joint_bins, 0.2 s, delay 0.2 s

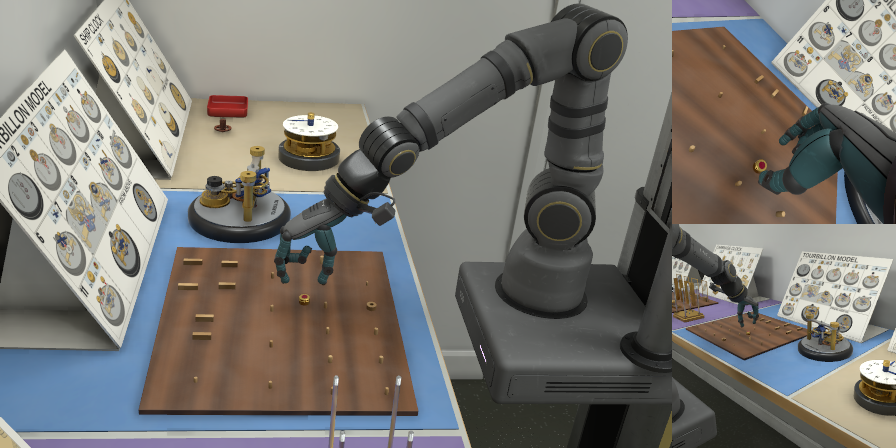R joints 20 -2 39 122 -17 24 36, 459 132 904, 0 9 -100, 100 -2 0, 24, tips 12 13 104, 13 65 105, 5 36 62. Torso joints 435. Base. Camera 509 1034 1477, -9 -88 -47, -100 6 6

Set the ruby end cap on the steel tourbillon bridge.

128 131 129 132 118 123 138 55 128 132 128 128 124 128 128 128 128 128 128 128 128
